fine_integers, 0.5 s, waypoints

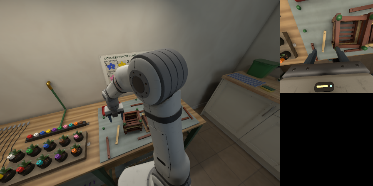R 432 200 184, 1 0 -100, 7 -100 0, 66. Camera 8 131 726, 77 -17 -62, -22 -98 0
43194,20014,18423,31393,1030,88,6594

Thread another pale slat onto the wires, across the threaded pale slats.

41749,23874,10577,31319,-2317,30,6594
